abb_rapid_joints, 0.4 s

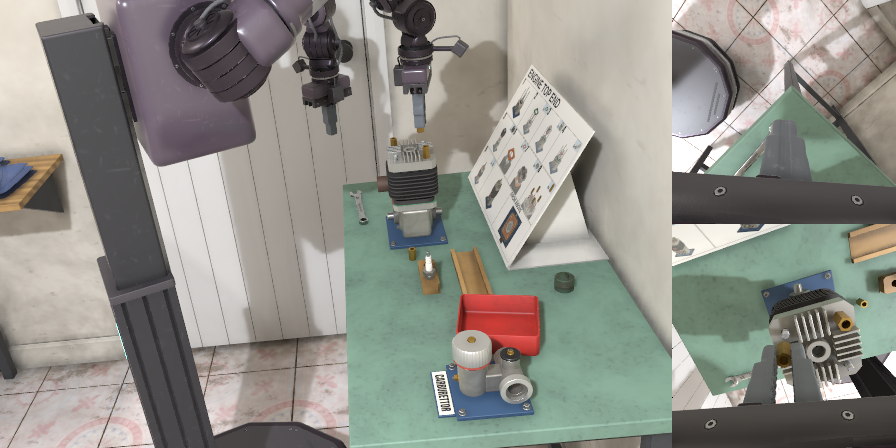R joints 119 -4 -130 83 -51 34 -147, 507 30 237, 0 0 -100, -58 -81 0, 12. L joints 107 63 -126 109 -68 0 -122, 427 322 151, 0 0 -100, 97 25 0, 0. Torso joints 810. Base. Camera -166 -1191 755, 31 83 -47, 91 -41 -11
T_ROB_R: MoveAbsJ [119.4,-3.7,-129.8,82.8,-51.4,33.8,-146.6], vmax, fine, tool0;
T_ROB_R: g_MoveTo 12.1;
T_ROB_L: MoveAbsJ [107.1,63.2,-126.0,109.2,-68.0,0.3,-121.6], vmax, fine, tool0;
T_ROB_L: g_MoveTo 0.0;
Set_torso [810.4];
Set_base [0.0,0.0,0.0];

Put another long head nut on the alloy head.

T_ROB_R: MoveAbsJ [118.2,-4.1,-130.3,82.5,-50.7,32.8,-146.6], vmax, fine, tool0;
T_ROB_R: g_MoveTo 0.0;
T_ROB_L: MoveAbsJ [107.1,63.3,-126.0,109.3,-68.0,0.3,-121.7], vmax, fine, tool0;
T_ROB_L: g_MoveTo 0.4;
Set_base [0.1,-0.1,0.0];
